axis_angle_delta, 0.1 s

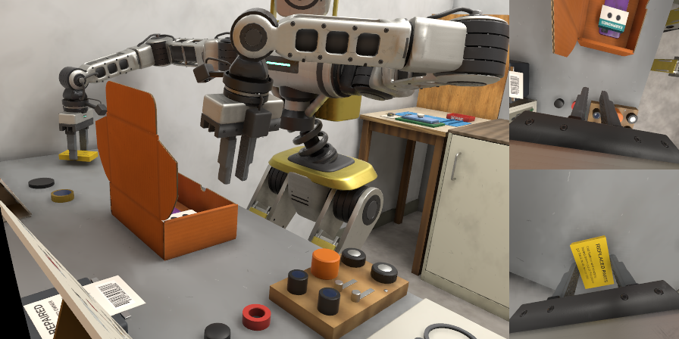R 375 -513 32, 0 0 -100, 75 67 0, 55. L 431 221 182, -1 -17 -99, -100 8 0, 22. Base. Camera 850 695 391, -67 -68 -30, -73 69 5

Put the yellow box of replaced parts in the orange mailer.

right position: -0.1 0.9 5.1; rotation: 0.00 0.00 -1.00 1.0; gripper: 5.3
left position: 0.0 0.0 0.0
